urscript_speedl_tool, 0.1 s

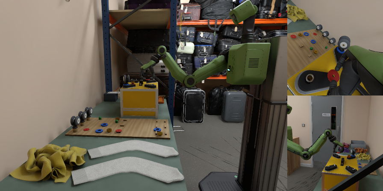R 21 145 1203, 1 100 0, -98 0 -22, 18, tips 16 21 107, 18 62 108, 6 45 65, -10 42 57. Base. Camera 391, 0 20 98, 100 0 0

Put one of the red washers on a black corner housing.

speedl(in_tool([-0.011, 0.017, 0.049, 0.00, 0.00, 0.00]), a=5)
rq_move(250)
set_thumb([0.000, 0.000, 0.000])
set_index([0.000, 0.000, 0.000])
set_middle([0.000, 0.000, 0.000])
set_ring([0.000, 0.000, 0.000])
set_base([0.000, 0.000, 0.00])
